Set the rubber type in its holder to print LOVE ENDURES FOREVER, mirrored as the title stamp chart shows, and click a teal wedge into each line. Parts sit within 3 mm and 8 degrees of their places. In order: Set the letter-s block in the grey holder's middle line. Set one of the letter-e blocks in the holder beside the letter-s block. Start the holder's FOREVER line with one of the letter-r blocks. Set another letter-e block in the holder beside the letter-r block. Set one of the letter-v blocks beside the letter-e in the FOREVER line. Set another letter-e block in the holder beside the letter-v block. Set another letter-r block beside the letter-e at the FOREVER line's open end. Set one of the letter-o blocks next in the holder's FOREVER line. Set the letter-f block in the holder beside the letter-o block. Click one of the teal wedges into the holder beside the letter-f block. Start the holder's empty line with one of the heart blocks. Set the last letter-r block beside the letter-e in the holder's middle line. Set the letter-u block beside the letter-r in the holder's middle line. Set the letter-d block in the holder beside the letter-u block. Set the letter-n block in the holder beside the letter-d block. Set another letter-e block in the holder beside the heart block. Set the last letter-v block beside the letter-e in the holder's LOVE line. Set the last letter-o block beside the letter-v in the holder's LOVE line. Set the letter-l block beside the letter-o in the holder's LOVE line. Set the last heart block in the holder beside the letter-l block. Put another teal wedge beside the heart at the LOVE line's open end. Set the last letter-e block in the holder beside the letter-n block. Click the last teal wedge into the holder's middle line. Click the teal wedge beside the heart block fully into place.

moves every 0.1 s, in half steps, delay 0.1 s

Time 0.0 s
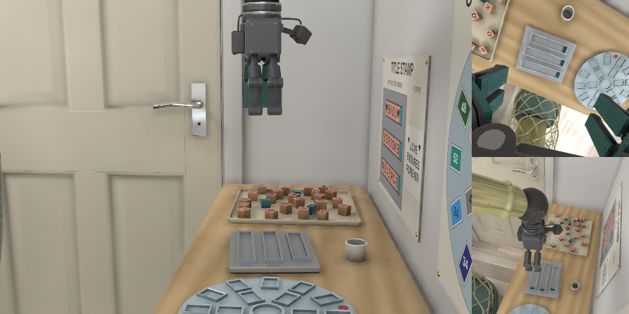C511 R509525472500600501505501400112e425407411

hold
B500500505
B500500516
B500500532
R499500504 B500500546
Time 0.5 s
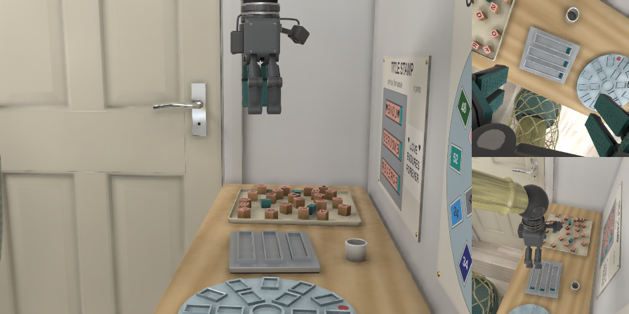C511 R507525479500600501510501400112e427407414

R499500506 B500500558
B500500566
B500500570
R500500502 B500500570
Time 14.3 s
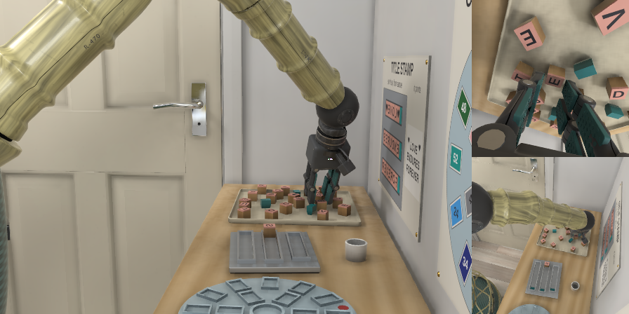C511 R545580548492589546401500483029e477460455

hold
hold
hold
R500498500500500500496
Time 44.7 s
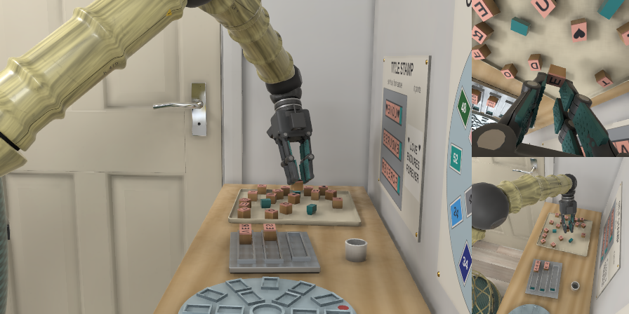C511 R531567540512589457597499526021e479465461

R447498384500514502500e488444405
R442500377500514502500e482444400
R440498374500514502500e478448399
R442498375500516502500e476454399
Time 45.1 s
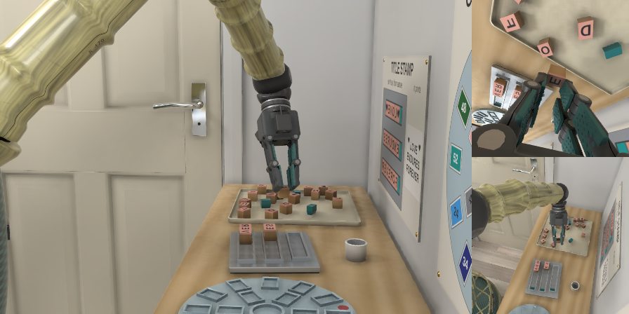C511 R519567514508590456599499517021e475453440

R442502375500516502500e476460401
R444506377498514502500e473464404
R449508390498514502500e475474417
R458510410498512502500e481482432
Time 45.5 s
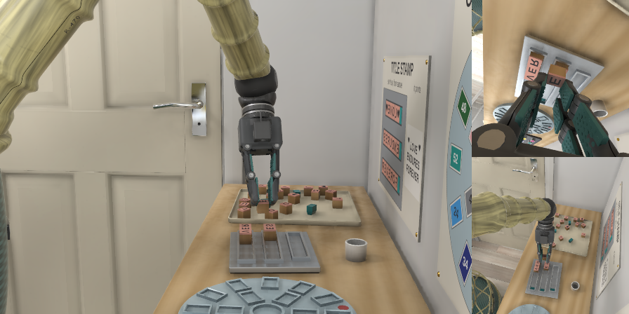C511 R507568488503590456600500506021e470446420

R472510438498508502500
R482508462
R491504482500502500500
hold
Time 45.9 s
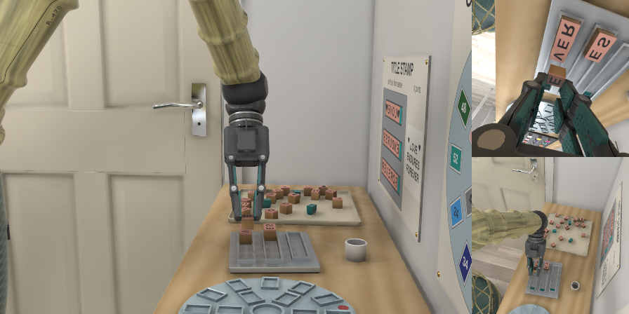C511 R502569476500589455600500501021e468444413

hold
hold
R500514500498500502500
R498526498
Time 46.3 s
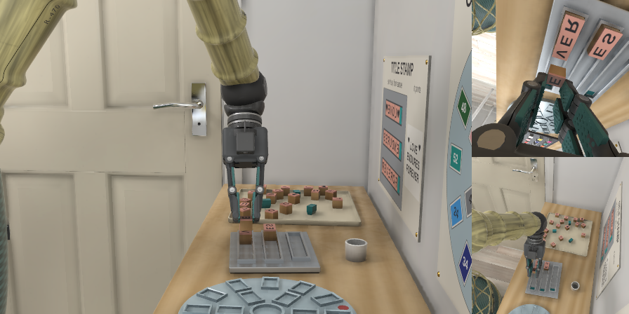C511 R502570476500589455600500501021e468444414

R500530502
R499524504
R499520506
R499518508
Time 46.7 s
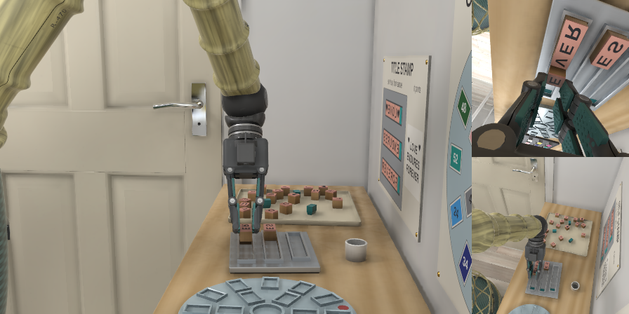C511 R502576476500589454600501501021e471446417

R499514506
R500508502
R500504502
hold
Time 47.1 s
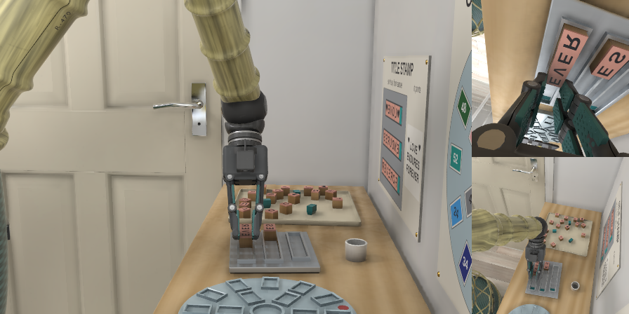C511 R502578477500589455600500500021e471447419

hold
R500504502500500500514
R500504502500500500509
R500502500
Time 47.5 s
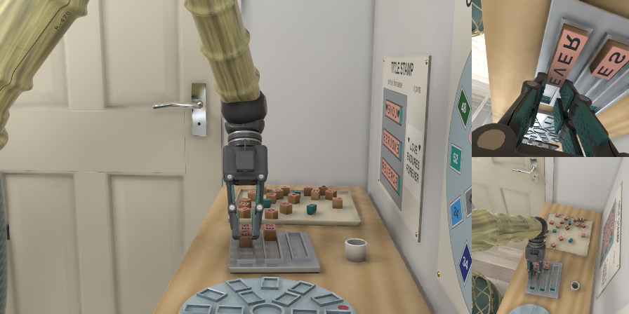C511 R502578477500589454600501500034e472447419

hold
hold
hold
R500494500
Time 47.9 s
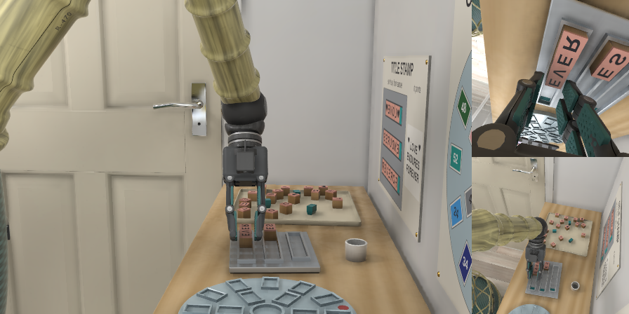C511 R502578477500589454600501500030e472447419

R500484500e498498488
R499472504
R500462510502502500500
R503462529504502501500
